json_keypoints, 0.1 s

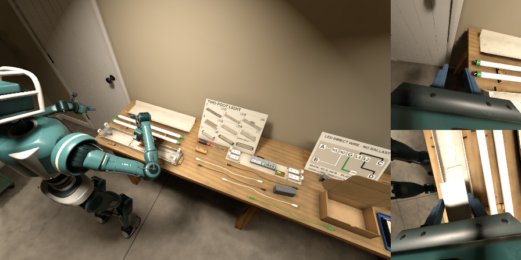R 393 -232 145, -1 34 -94, 100 1 -1, 55. L 472 255 147, 74 -6 -67, -7 -100 1, 37. Base. Camera -142 -828 1050, 61 24 -76, 38 -92 1
{"right": {"points": [394.8, -272.5, 257.7, 355.7, -232.4, 145.0, 431.2, -231.4, 144.5]}, "left": {"points": [383.7, 263.0, 228.0, 470.2, 227.2, 147.9, 474.3, 283.6, 147.1]}, "base": [0.0, 0.0, 0.000]}

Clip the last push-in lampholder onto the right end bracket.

{"right": {"points": [394.5, -272.4, 258.2, 360.4, -232.2, 145.5, 425.9, -231.3, 145.1]}, "left": {"points": [383.2, 263.1, 228.1, 469.8, 227.3, 148.0, 473.9, 283.7, 147.2]}, "base": [1.5, 23.2, 0.000]}
